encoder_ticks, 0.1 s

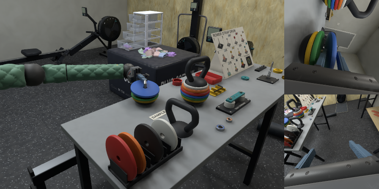R joints -21 49 67 121 -93 85 -16, 469 -738 214, 81 20 -56, 23 -97 -1, 110. L joints 72 26 -74 52 -16 82 -5, 970 79 86, -27 -96 2, 0 2 100, 31. Torso joints 530. Camera 301 -635 525, 60 66 -45, 74 -67 1
1808,2607,2815,3421,993,3018,1867,110,2866,2347,1211,2637,1864,2981,1992,31,530

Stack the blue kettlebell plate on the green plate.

1808,2607,2815,3421,993,3018,1867,110,2875,2349,1200,2640,1851,2976,2002,30,530
